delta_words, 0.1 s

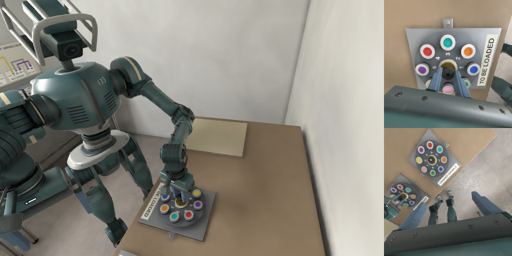R -317 377 229, 0 100 0, -78 0 -62, 110. L -96 608 455, 0 100 0, -85 0 53, 28. Base. Camera 1542, -5 56 82, 100 9 0

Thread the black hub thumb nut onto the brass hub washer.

L down 1 tipaway 0 close 9 B500500500
